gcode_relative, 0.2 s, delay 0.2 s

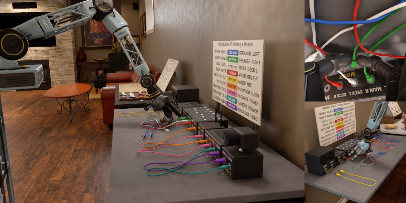R 836 58 18, 41 -17 -90, 59 80 12, 7, tips 0 -18 159, 30 110 169, 0 12 160, -30 109 170. Camera 284 -1398 469, 29 94 -20, 95 -30 -3

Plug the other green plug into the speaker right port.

G91 G1 X0.0 Y-0.2 Z2.7 A0.0 B0.0 C0.0 S0.0
M100 (thumb) 0.0 -1.0 0.6
M100 (index) 0.0 1.4 -1.4
M100 (middle) 0.0 1.4 1.1
M100 (ring) 0.0 1.5 -1.0
